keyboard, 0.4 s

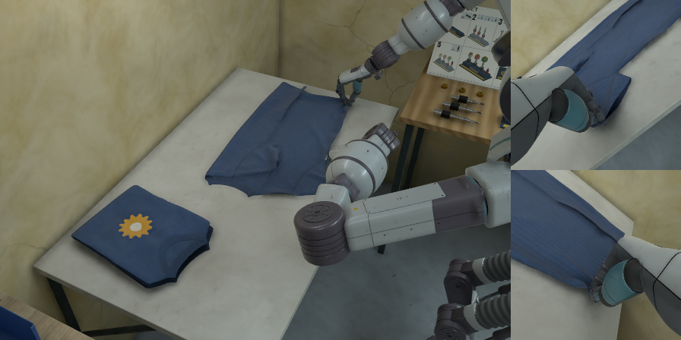R 359 1163 1744, 0 100 0, -92 -1 38, 0, tips 21 48 154, 25 66 155, 6 64 154. L 273 1145 1262, 0 100 0, 80 0 -60, 0, tips 18 -65 149, 31 -60 154, 4 -63 154. Base. Camera 1989, -1 66 75, 100 1 0

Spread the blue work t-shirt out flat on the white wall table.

R> d4 s1 thumb -3 -36 11 index 0 28 7 middle -1 20 4
